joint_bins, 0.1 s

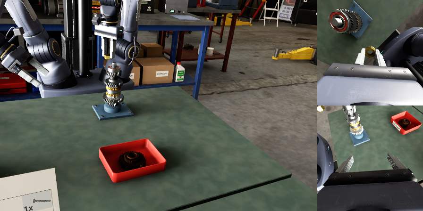R joints 28 10 4 100 33 69 70, 439 -259 966, 27 72 -64, 94 -35 0, 105. L joints -70 20 -33 96 -5 80 163, 341 15 1010, 0 0 -100, -83 -56 0, 29. Torso joints 402. Base. Camera 1486 -346 1362, -79 43 -43, 43 90 10

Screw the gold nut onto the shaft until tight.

128 128 128 128 128 128 128 243 134 135 126 110 131 138 131 0 128 128 128 128
